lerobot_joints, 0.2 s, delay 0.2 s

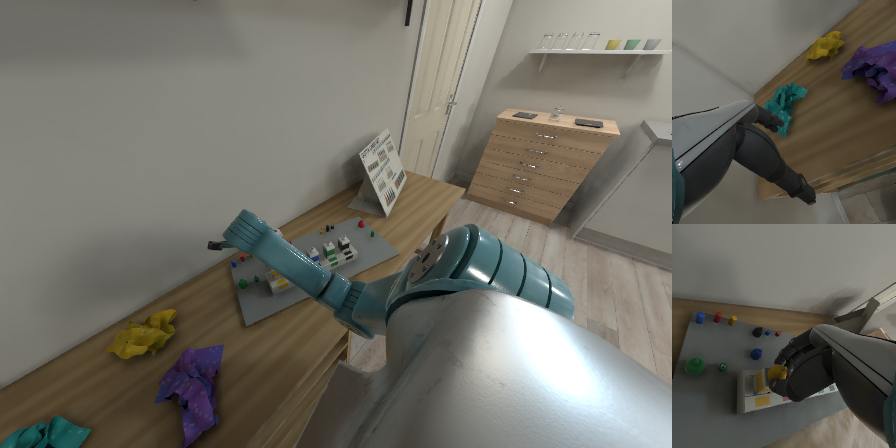R joints 29 17 -6 108 -17 -113 61, 490 -372 892, 2 1 -100, 38 -93 0, 18, tips 15 31 123, 24 65 125, 6 63 125. L joints 12 9 -17 144 0 -114 19, 374 178 914, -6 0 -100, -100 0 6, 96, tips 15 12 123, 21 -106 124, 4 -106 125. Torso joints 302. Base. Head -60 38. Camera 113 -75 1370, 39 -68 -61, -87 -50 0
{"right_j1.pos": 28.9, "right_j2.pos": 17.3, "right_j3.pos": -5.9, "right_j4.pos": 108.3, "right_j5.pos": -17.2, "right_j6.pos": -113.2, "right_j7.pos": 60.9, "right_grip.pos": 19, "right_thumb_x.pos": 15.1, "right_thumb_y.pos": 31.3, "right_thumb_z.pos": 123.5, "right_index_x.pos": 23.9, "right_index_y.pos": 65.0, "right_index_z.pos": 124.6, "right_middle_x.pos": 5.6, "right_middle_y.pos": 63.3, "right_middle_z.pos": 124.7, "left_j1.pos": 12.2, "left_j2.pos": 9.2, "left_j3.pos": -16.8, "left_j4.pos": 143.8, "left_j5.pos": -0.4, "left_j6.pos": -113.8, "left_j7.pos": 18.9, "left_grip.pos": 100, "left_thumb_x.pos": 15.1, "left_thumb_y.pos": 12.0, "left_thumb_z.pos": 123.1, "left_index_x.pos": 21.2, "left_index_y.pos": -105.7, "left_index_z.pos": 124.2, "left_middle_x.pos": 4.1, "left_middle_y.pos": -106.2, "left_middle_z.pos": 125.3, "t1.pos": 301.7, "forward.pos": 0.0, "left.pos": 0.0, "turn_left.pos": 0.0, "pan.pos": -60.1, "tilt.pos": 37.9}

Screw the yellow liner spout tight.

{"right_j1.pos": 28.8, "right_j2.pos": 13.2, "right_j3.pos": -3.4, "right_j4.pos": 107.6, "right_j5.pos": -22.9, "right_j6.pos": -112.9, "right_j7.pos": 57.3, "right_grip.pos": 3, "right_thumb_x.pos": 16.4, "right_thumb_y.pos": 46.3, "right_thumb_z.pos": 118.5, "right_index_x.pos": 22.7, "right_index_y.pos": 57.5, "right_index_z.pos": 122.6, "right_middle_x.pos": 5.5, "right_middle_y.pos": 55.1, "right_middle_z.pos": 121.8, "left_j1.pos": 12.1, "left_j2.pos": 9.2, "left_j3.pos": -16.7, "left_j4.pos": 143.9, "left_j5.pos": -0.2, "left_j6.pos": -113.7, "left_j7.pos": 18.8, "left_grip.pos": 100, "left_thumb_x.pos": 15.1, "left_thumb_y.pos": 12.0, "left_thumb_z.pos": 123.1, "left_index_x.pos": 21.2, "left_index_y.pos": -105.7, "left_index_z.pos": 124.2, "left_middle_x.pos": 4.1, "left_middle_y.pos": -106.2, "left_middle_z.pos": 125.3, "t1.pos": 301.6, "forward.pos": 0.0, "left.pos": -0.2, "turn_left.pos": 0.0, "pan.pos": -60.1, "tilt.pos": 37.9}
